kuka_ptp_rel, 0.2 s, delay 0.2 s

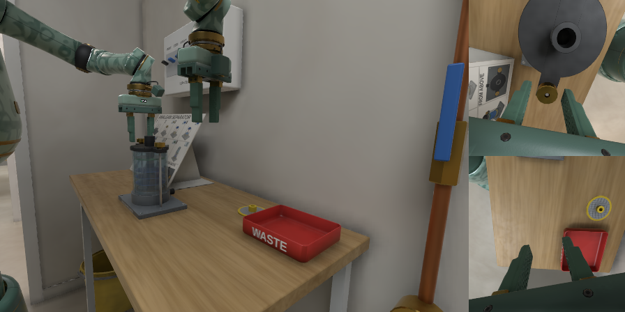R joints 84 50 -92 106 113 -100 160, 442 -237 248, 0 0 -100, 95 30 0, 42. L joints 76 24 -94 99 103 -98 -162, 413 73 184, -1 -1 -100, -100 -3 1, 42. Torso joints 448. Base. Camera 177 -655 240, 63 77 -14, 78 -63 3

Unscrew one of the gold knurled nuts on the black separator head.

L: PTP_REL {A1 0.05, A2 -0.06, A3 -0.07, A4 -0.05, A5 0.16, A6 0.04, A7 0.95}
L: GRIP(0.0)
